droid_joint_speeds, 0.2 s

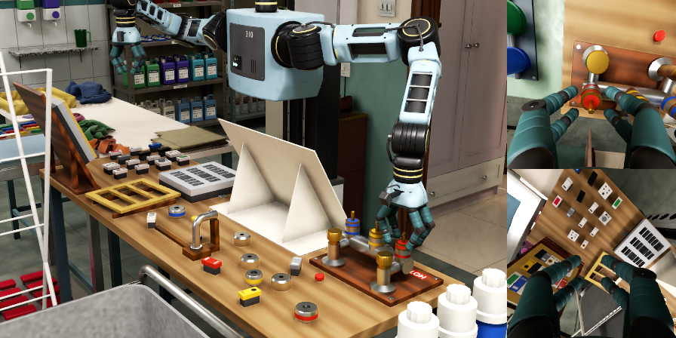R joints 141 100 -117 125 -82 114 74, 320 -399 355, 0 0 -100, -71 71 0, 27, tips 19 -22 131, 19 22 131, -19 22 131, -19 -22 131. L joints 76 130 -113 96 -83 57 -114, 96 644 114, 0 0 -100, 25 -97 0, 37, tips 19 26 131, 19 -27 131, -19 -27 131, -19 27 131. Torso joints 845. Base. Camera 1010 1592 684, -47 -83 -31, -87 50 -1

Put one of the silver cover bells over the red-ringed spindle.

[0.01, -0.01, 0.01, -0.01, 0.02, 0.01, 0.01, 0.76, 0.000, 0.000, 0.000, 0.000, 0.000, 0.000, 0.000, 0.000, 0.000, 0.000, 0.000, 0.000, -0.09, 0.15, 0.36, 0.16, 0.03, 0.32, -0.15, 0.67, 0.000, 0.000, 0.000, 0.000, 0.000, 0.000, 0.000, 0.000, 0.000, 0.000, 0.000, 0.000, -0.007, 0.000, 0.000, 0.00]
